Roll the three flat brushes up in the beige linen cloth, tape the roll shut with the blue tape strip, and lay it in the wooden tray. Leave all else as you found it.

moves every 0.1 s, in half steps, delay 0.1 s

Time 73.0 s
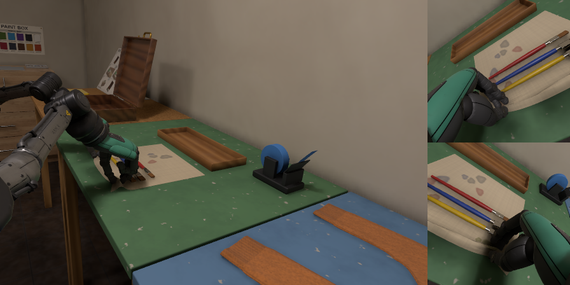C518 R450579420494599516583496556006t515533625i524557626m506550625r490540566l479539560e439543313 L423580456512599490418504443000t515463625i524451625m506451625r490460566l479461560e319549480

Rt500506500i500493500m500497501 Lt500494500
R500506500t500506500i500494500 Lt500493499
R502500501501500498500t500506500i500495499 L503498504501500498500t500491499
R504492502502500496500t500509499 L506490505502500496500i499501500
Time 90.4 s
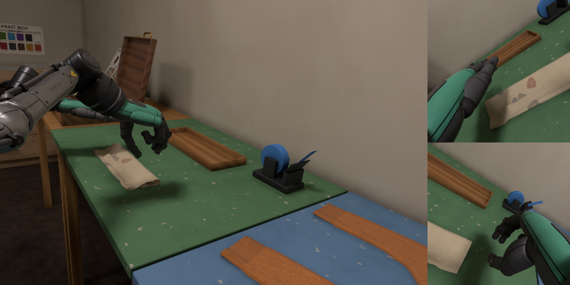C518 R470554407510597523585480549026t515526624i524567625m506567625r490540566l478539560e443525298 L426569450531594509422531446029t554396575i527356597m505347602r483355598l460378586e318552476

R553456500507532510500 L525548441508496502500t501500500e539534454
R553458500507532510500 L524548440508496502500
R554460499507532510500 L525548441508496502500
R554466499507532510500 L525550443507496503500
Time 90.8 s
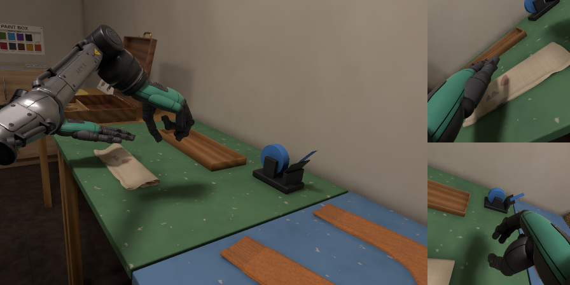C518 R481545407508596526595486526026t515526624i524567625m506567625r490540566l478539560e446527305 L431579437530594516423534445030t556396575i527356597m505347602r483355598l460377585e327559466

R558472499507534510500 L525548447505498503500t501500500
R560480499507534510500e516500536 L515544467
R562486500507532508500e515498534 L504538491502500501500t499500500
R564492499507532508500 L501526503t497499500
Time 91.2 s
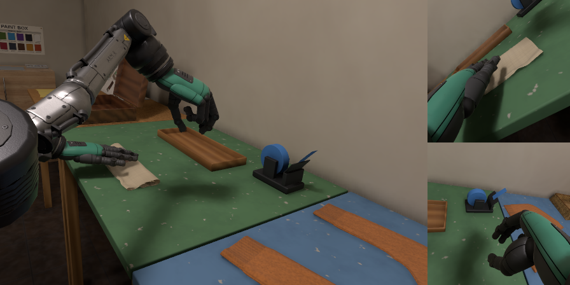C518 R494539407507595529600493501026t515526624i524567625m506567625r490540566l478539560e450527313 L435589429528594520424534445030t557397575i527356597m505347602r483355598l460377585e333564456

R565496497507532510500 L506516505
R567498498507532510500 L520508514t499499500
R567500498507532508500 L531506523t501500500m500501502e519494511
R567500498507532508500 L537506529i500501500m500502503e525492512
